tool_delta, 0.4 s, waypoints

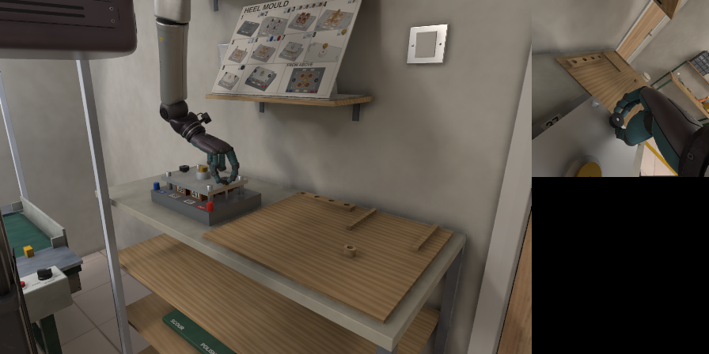R -115 276 904, 16 98 -8, 88 -18 -43, 22, tips 6 29 123, 25 66 125, 6 67 125, -10 43 56, -22 41 51. Base. Camera 380, 0 29 96, 100 1 0

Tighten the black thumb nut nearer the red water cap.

R500500499500502490515t503489500i501509500m500509501r500499502l500500500 B500500500
